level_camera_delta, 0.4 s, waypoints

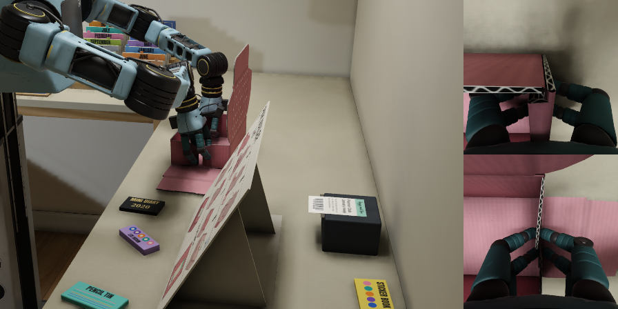R -61 625 1469, 27 96 -5, -16 0 -99, 1, tips 17 -12 130, 19 6 124, -19 9 127, -19 -9 127. L -43 662 1699, 0 100 0, 19 0 98, 3, tips 19 9 107, 19 -10 107, -19 -10 107, -19 9 107. Base. Camera 655, 1 39 92, 100 -3 0

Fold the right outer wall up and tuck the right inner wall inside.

R479421466499501500583t501457501i500551508m500546504r500453504 L499504501501500500497t500492493i500514488m500512491r500488489 B500500500
